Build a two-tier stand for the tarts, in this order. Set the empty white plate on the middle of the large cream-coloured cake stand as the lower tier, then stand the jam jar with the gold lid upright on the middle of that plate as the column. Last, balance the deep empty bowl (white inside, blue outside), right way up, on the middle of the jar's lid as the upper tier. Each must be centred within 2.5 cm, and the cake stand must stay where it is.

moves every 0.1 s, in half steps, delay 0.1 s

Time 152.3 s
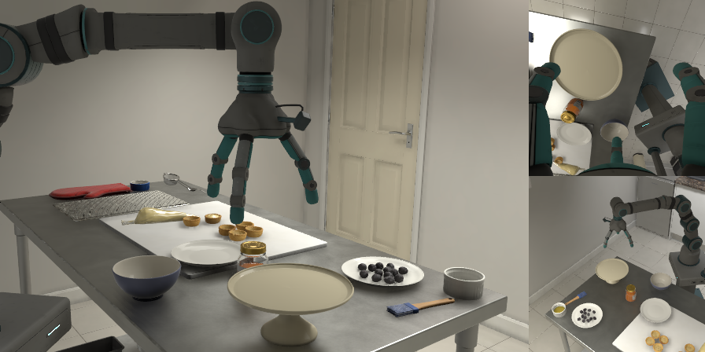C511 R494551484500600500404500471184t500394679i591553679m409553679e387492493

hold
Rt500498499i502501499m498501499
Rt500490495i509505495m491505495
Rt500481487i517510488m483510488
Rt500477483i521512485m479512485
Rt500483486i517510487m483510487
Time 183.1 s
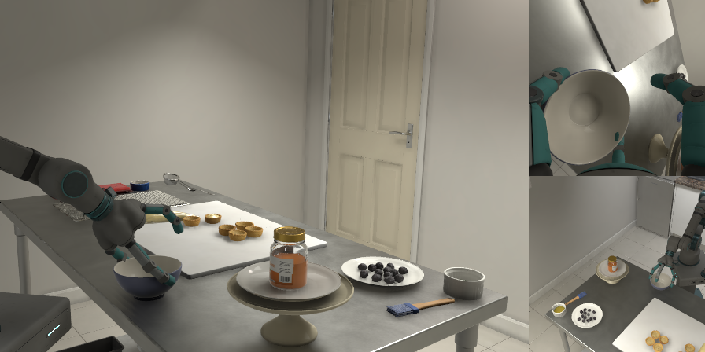C511 R439600550552569550585464462144t500409680i558533680m427548679e321508460

Rt500515501i497499500m514481501
Rt500509501i505503500m508481501
R500496500t500506501i511506500m506483501
R500494500t501505501i512507500m505486501
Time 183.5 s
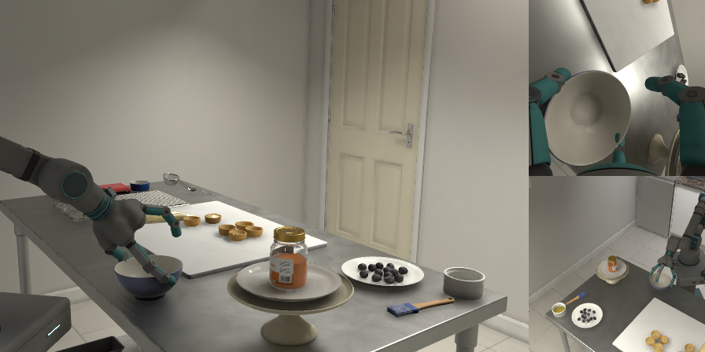C511 R439600550552569551585464462143t500409679i555532680m424548678e321508460

Rt501505501i510506499m506490501
Rt501504501i507504499m506492501
Rt500503501i505503500m506494502
Ri504502500
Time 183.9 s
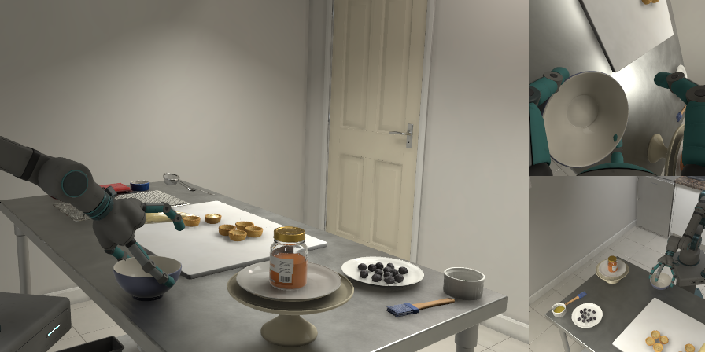C511 R439599550552569551585464462155t500407679i567539680m421546678e321508460

R500490500t500503501i503502500m505495502
R500476500t500507501i498499500m509493502
R500452500t500512502i492495500m514490502
R500426500t500518502i485491500m522486502
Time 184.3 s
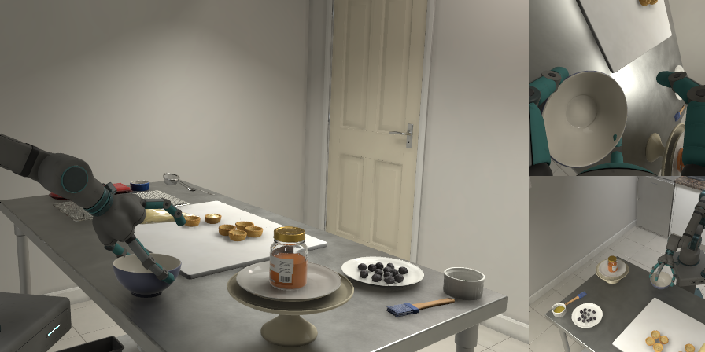C511 R439594550552569551585464462153t500408679i566538680m422546678e319508458

R502408499t500519502i484491500m524483502
R505400497t500514502i492496500m518483502
R511398495498504501500t500509501i503502500m511483501
R519398492498506501500t501506501i509505500m506485501
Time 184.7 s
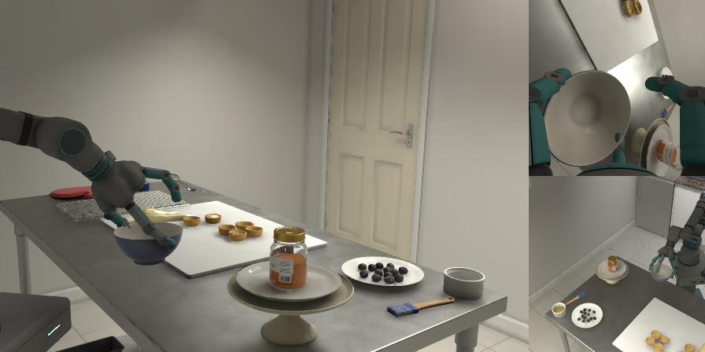C511 R440576550552569550585464462140t500411679i553531680m426549679e316509456

R530402484498508501500t501505501i511506500m504487501
R540406478500512500500t501504501i509505500m505490502
R551416473500516500500t501504501i507504500m506493502
R563426467500518500500t500503501i505503500
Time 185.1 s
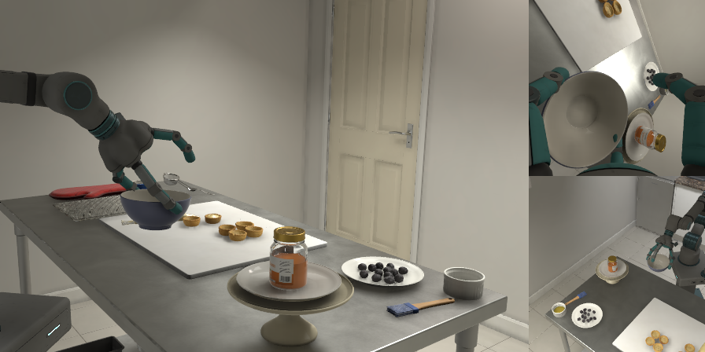C511 R447555546556569546582464455153t500408678i565538680m420546678e315506459

R571438462500520500500i504502499m506495501
R577450457499522498500t500505501i501500499m507494501
R582462454497522499500t500510502i495497500m511492502
R586472452497520499500t500514502i490494500m516489502
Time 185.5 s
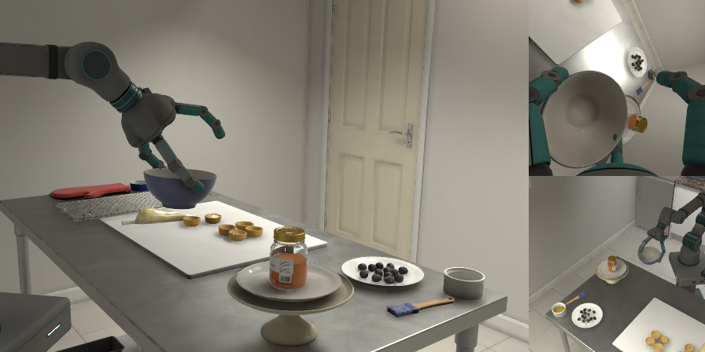C511 R466542536562569536574464443154t500408679i568539679m422546678e321498473

R587480451499520498500i490495501m517488503
R587484451499520498500t500510501i495497500m514487502
R588486452499520498500t500507501i502501500m509487502
R588488452499518498500t501504501i506503500m506488502
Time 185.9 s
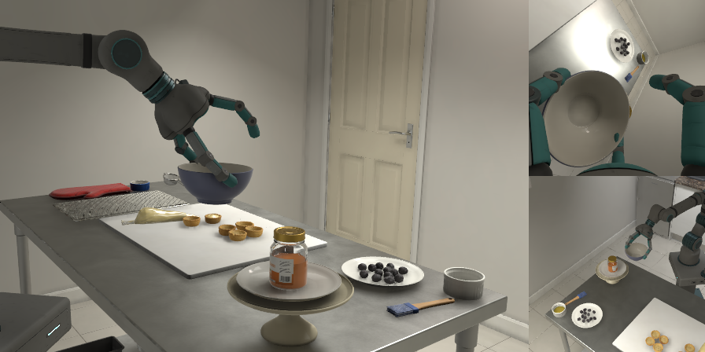C511 R483539526566570528566464434146t500410679i559534680m424548678e330494481

R589490450499518498500t501504501i507504500m504491501
R589490450499516498500t501504501i506504500m504493501
R587494453499514498500t500504501i505503499m505494501
R584498456499514498500t500503501i504502499m505495501
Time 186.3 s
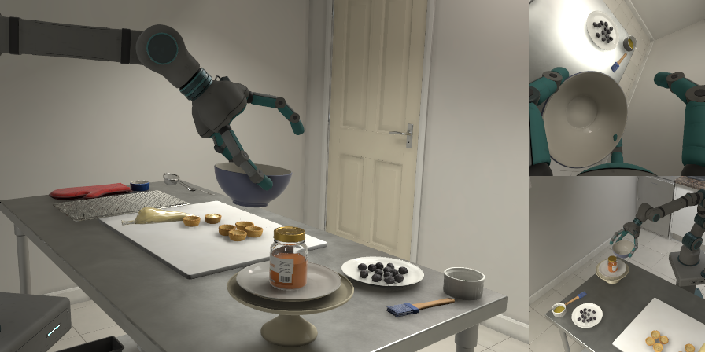C511 R502537515569570520558464427154t500407678i567539680m421546678e345490488

R574506460501512497500t500504501i501501500m507494501
R558514468501510497500t500509502i496498501m510493502
R537520480499506498500t500512502i492495501m514490502
R518522490t500514502i490494500m516488502
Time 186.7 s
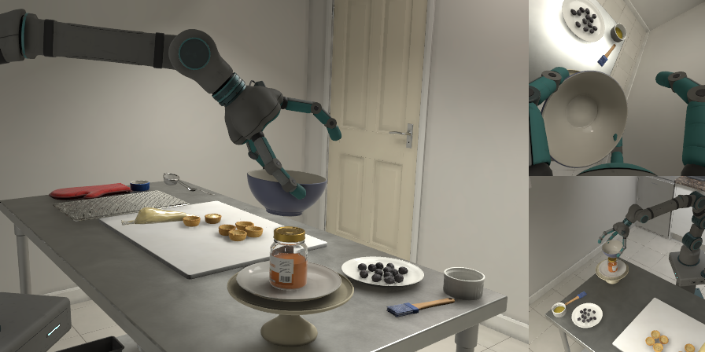C511 R517540507570570515552464422153t500408679i567539680m422546678e359490492

R503516498m516486502
Rt500509501i498499500m513486502
R498498501t500506501i504502500m509487502
Rt501504501i507504500m506489502
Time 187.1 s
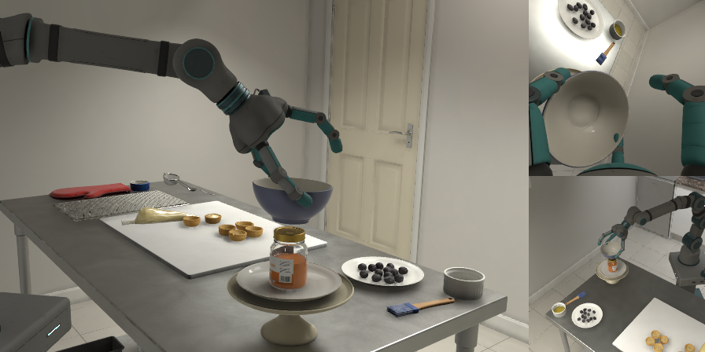C511 R518543506571569514551464422147t500409679i560535680m423547678e361491492

Rt501504501i507504500m505491502
Rt500504501i506504500m505493502
Rt500503501i505503500m506494501
R500500500m506495501
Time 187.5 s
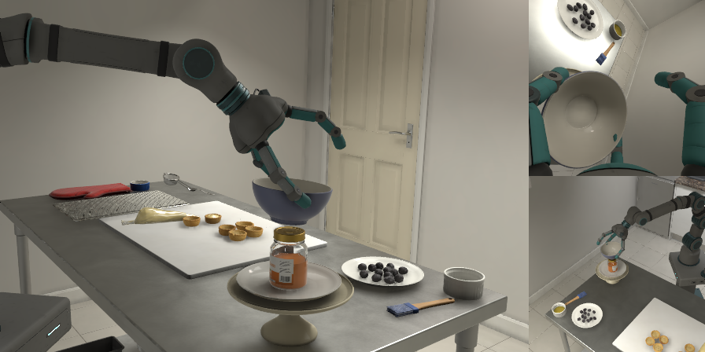C511 R518543506571569514551463422155t500407678i567539680m421546678e361491492

Rt500507502i498499500m510493502
Rt500512502i492495500m513490502
Rt500517502i486492500m520486502
Rt500517502i486492500m521484502
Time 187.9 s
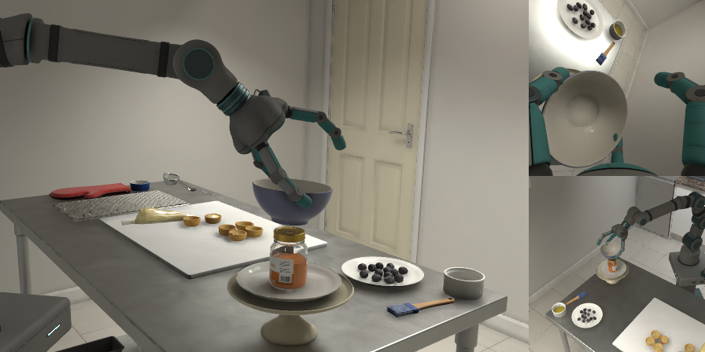C511 R518543506571569514551463422151t500409679i564537680m423546678e361491492

R498500501t500512501i495497500m516485502
R497510499t500507501i504502500m509485502
R499520498t501505501i509505500m506486502
R501520497t501504501i510506500m504489501
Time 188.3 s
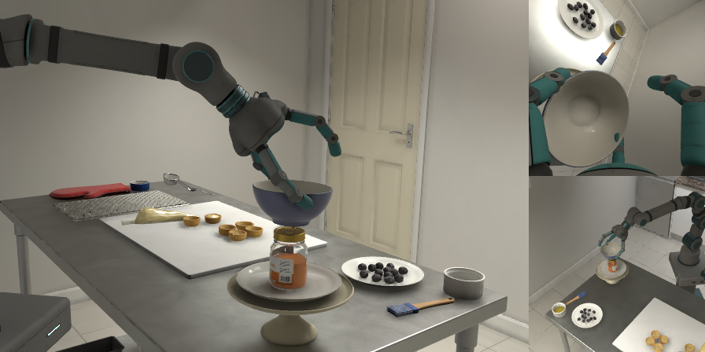C511 R518546506571569514551464422148t500408678i560534680m423547678e361491492

R501514497t501504501i508505499m505492501
R499506498i506504499m506494501
Rt500504501i504502499m505495501
Rt500503501i503502500
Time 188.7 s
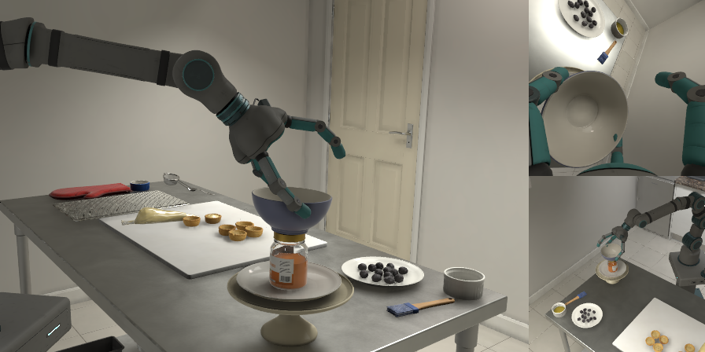C511 R518548505571569514551463422155t500407678i568539679m422546678e361491492

Rt500504501i501501500
R500502500i499499500
Rt500502500i499499500m501498500
Rt500499500i501500500m499501500
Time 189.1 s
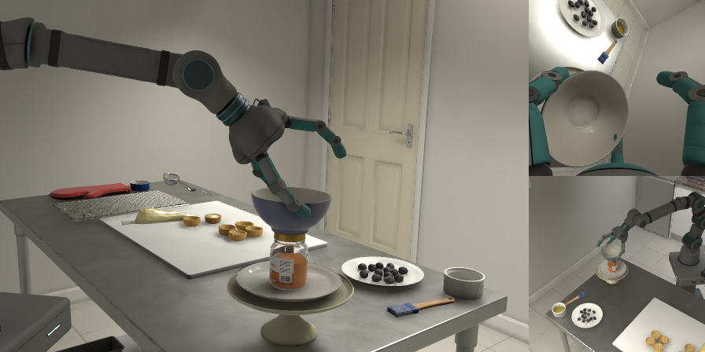C511 R518548505571569514551464422155t500407678i569540679m422546678e361491492

Rt500496500i503502500m497502500
Rt500494500i505503500m496502500
Rt500486499i519511500m487507500
Rt500486499i521512499m484508498
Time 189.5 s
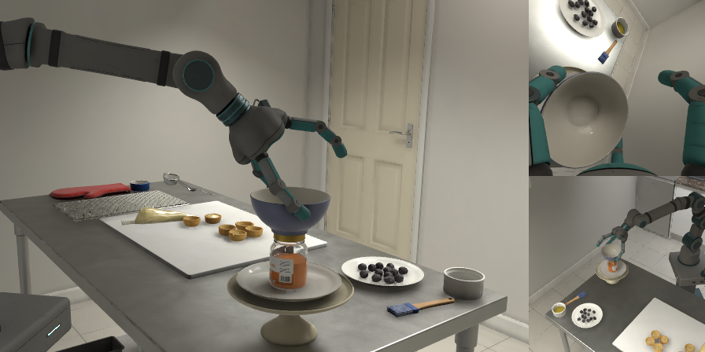C511 R518548505571569514551464422166t500402678i573542679m417549678e361491492

Rt500491499i516509498m491504499
Rm499500501
Rt500501500
R498496501t500502501m502499501
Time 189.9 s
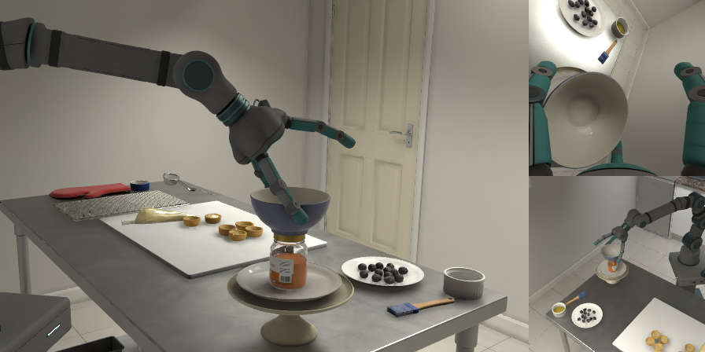C511 R518548505571569514551464422184t500390677i592553678m405555677e361491492

R492484498
R481470496
R468454492t500501500
R461442492
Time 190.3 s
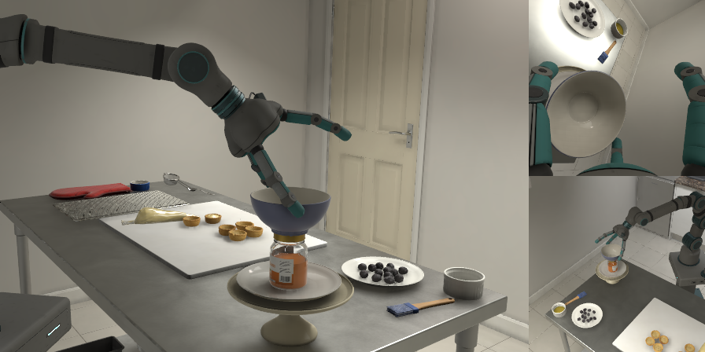C511 R514542505571569514551463422184t500392678i593553678m407554678e357490491

R457436490
R457438493
R461442492
R467450494
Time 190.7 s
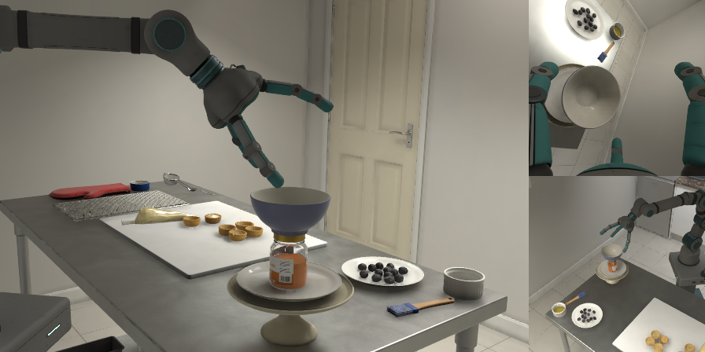C511 R505529503571569514551463422184t500392678i593553678m407554678e348489490

R472460495
R481470496
R489484498
hold
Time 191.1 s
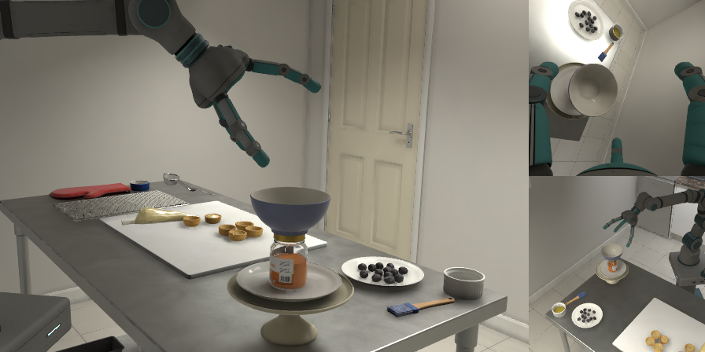C511 R501522502571569514551463422184t500392678i593553678m407554678e345489489

hold
hold
hold
hold
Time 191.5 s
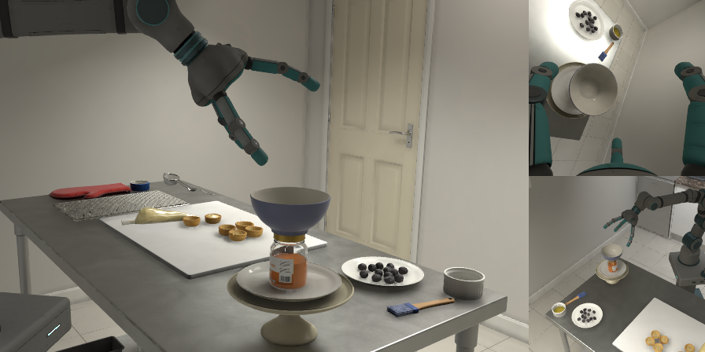C511 R500522502571569514551464422184t500392678i593553678m407554678e345489489

hold
hold
hold
hold
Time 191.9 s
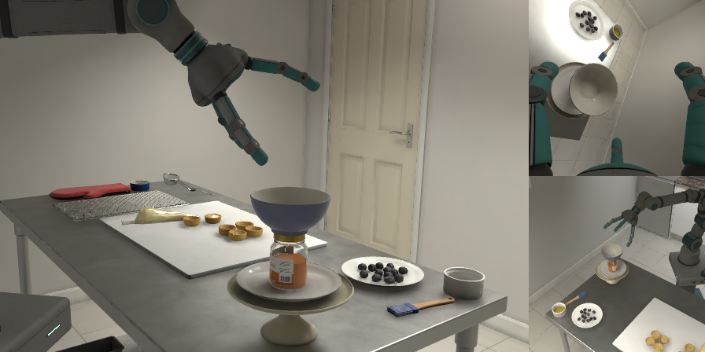C511 R500522502571569514551464422184t500392678i593553678m407554678e345489489

done
